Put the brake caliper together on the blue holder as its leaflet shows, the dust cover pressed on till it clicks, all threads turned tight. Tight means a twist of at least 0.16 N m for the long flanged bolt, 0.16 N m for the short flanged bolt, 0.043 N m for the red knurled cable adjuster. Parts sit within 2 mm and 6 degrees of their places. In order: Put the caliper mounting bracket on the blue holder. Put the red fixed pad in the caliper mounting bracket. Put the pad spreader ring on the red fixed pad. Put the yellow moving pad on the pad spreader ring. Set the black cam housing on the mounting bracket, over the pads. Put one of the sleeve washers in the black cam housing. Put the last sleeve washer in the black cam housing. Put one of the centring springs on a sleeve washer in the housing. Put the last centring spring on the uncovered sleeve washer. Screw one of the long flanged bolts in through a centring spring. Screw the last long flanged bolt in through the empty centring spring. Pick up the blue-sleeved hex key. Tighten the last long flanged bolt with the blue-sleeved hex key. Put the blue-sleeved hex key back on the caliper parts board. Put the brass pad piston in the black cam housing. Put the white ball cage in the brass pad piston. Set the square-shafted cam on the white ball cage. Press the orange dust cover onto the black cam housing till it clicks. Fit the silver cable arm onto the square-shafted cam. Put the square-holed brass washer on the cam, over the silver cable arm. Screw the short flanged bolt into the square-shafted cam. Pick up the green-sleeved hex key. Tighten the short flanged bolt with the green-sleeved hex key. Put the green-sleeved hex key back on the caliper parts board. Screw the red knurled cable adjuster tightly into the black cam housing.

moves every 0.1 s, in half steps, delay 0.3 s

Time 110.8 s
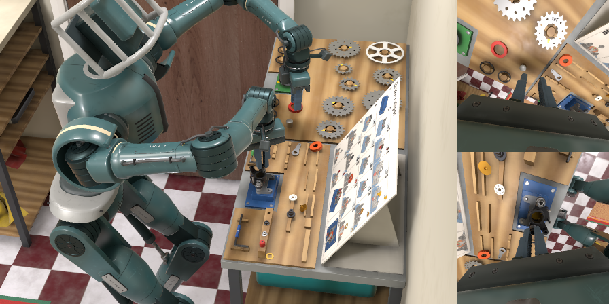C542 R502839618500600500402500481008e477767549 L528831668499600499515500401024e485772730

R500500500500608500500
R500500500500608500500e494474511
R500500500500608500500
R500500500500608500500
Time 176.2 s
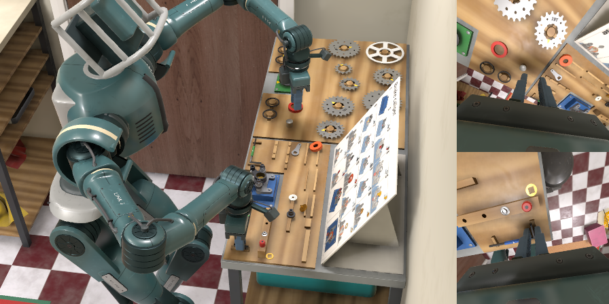C542 R487852561501600500483501402010e441784502 L528831668499600499515499401024e485772730

hold
R500500500
R500496500
R502484502498500500500
R507462507492500501500
R512448512484500503500
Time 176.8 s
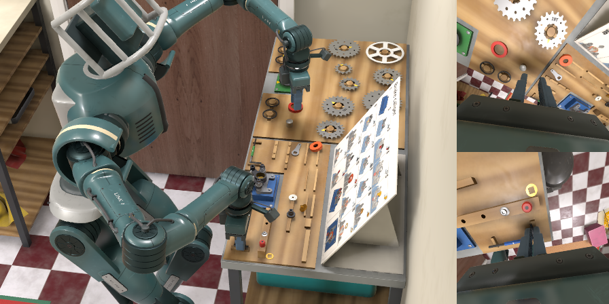C542 R487852561501600500483500402005e441784502 L528831668499600499515500401024e485772730

R520452521472500505500
R527464528465500506500
R530470531461500507500e585462580
R530472529461500507500e579464590
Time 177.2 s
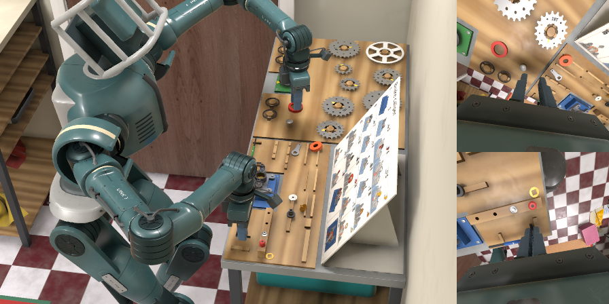C542 R489844563499600491483491402005e445780505 L528831668499600499515500401024e485772730

R530472531461500507500e570464595
R528474532463500507500e559456603
R528476532463500507500e546446610
R528480532465500506500e536452613
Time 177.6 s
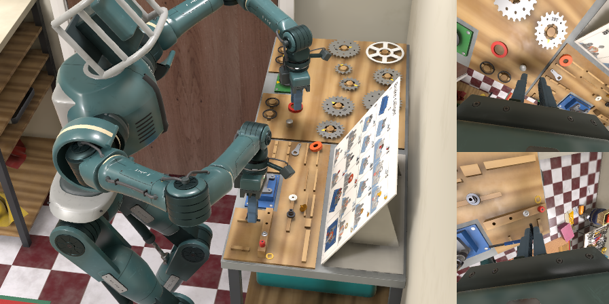C542 R495837570494592462484462409005e463773522 L528831668499600499515500401024e485772730

R521504529476500504500e526478591
R510528523490500500500e518504554
R505530515e510512525
R504518511
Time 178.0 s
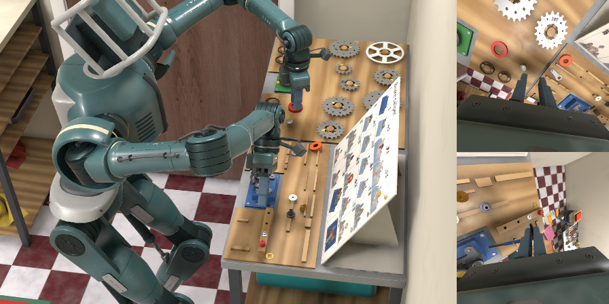C542 R502833577490578439486438423005e474762546 L528831668499600499515500401024e485771730

R502506512
R502498510506498499500
R502492512514498498500
R503488518522500496500
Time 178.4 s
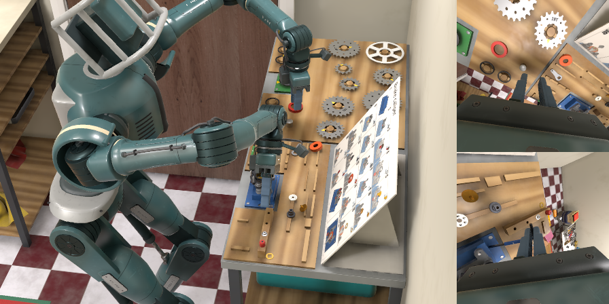C542 R503838580490577437485436425005e477764554 L528831668499600499515500401024e485772730

R505484526528500495500
R505484530532500494500
R506486535538500495500
R507488539542500495500
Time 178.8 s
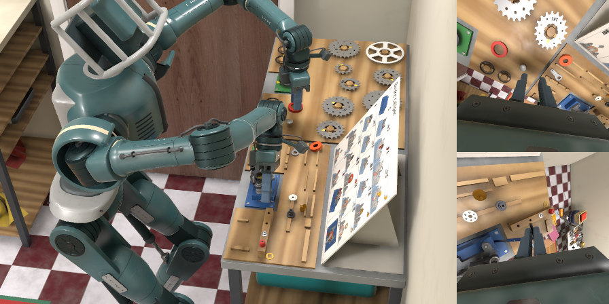C542 R503835583492583445484445418005e476763551 L528831668499600499515499401024e485772730

R507492541541498493500
R505496540539498493500
R505500538535500494496
R504502534532500494500
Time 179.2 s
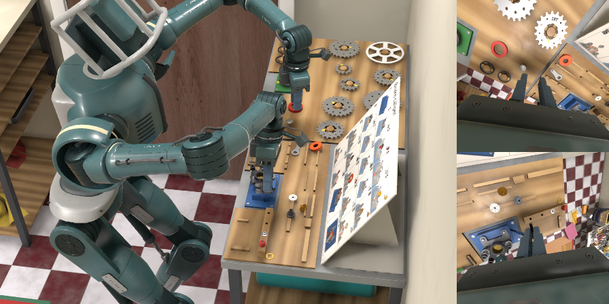C542 R505831590496595470483469406005e473762543 L528831668499600499515499401024e485772730

R505506528526500497500
R503506520518500499509
R500506510510500498500
hold
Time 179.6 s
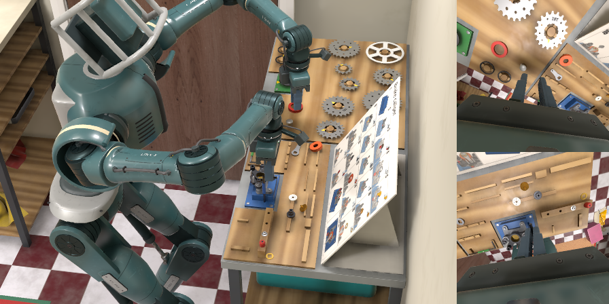C542 R506830598501600494483494402004e470764536 L528831668499600499515499401024e485772730

hold
hold
hold
hold
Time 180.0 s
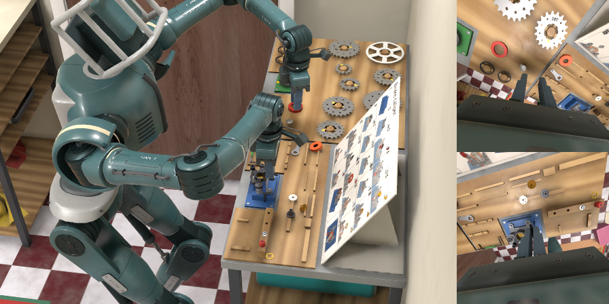C542 R506830600502600500483500401005e470766534 L528831668499600499515499401024e485772730

R498502498500500502505
R498492500
R500468500
R500442502500498500500
R500422514500492500500
R502414532500480500500
R499438563498460500500
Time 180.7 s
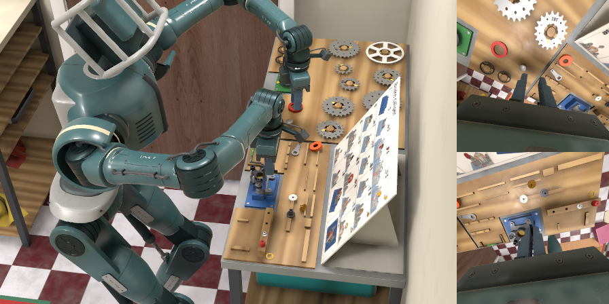C542 R506825600501600500483500401004e469765534 L528831668499600499515500401024e485772730

R497474586498444500500
R498500578500452500500
R499512551502468500500
R500512522
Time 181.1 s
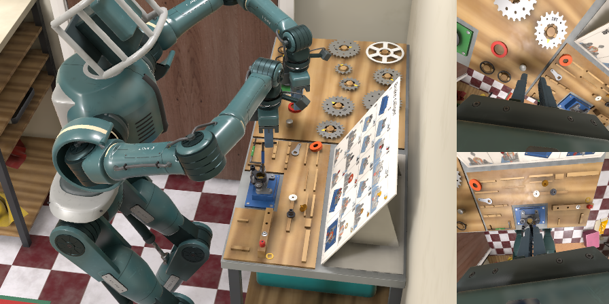C542 R506810610501600500506500400004e470759540 L528831668499600499515500401024e485772730

R501504506500496500500
hold
R500500500
R500502500
